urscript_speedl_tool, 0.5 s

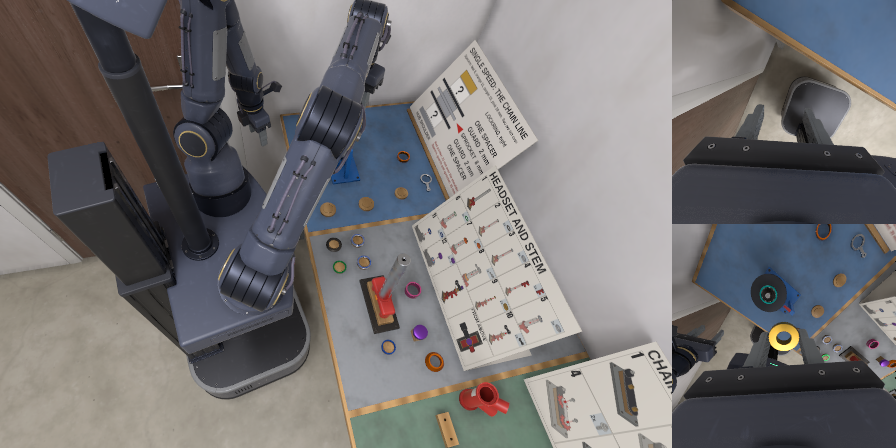R 109 701 768, 0 100 -1, 84 0 -55, 41. L -158 933 853, 6 100 4, 59 0 -81, 56. Base. Camera 995, 8 86 50, 100 -9 0

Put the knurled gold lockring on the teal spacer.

speedl(in_tool([0.072, -0.059, 0.198, 0.00, 0.01, -0.06]), a=5) # right
rq_move(187) # right
speedl(in_tool([0.000, 0.000, 0.000, 0.00, 0.00, 0.00]), a=5) # left
rq_move(125) # left
set_base([0.000, 0.000, 0.000])
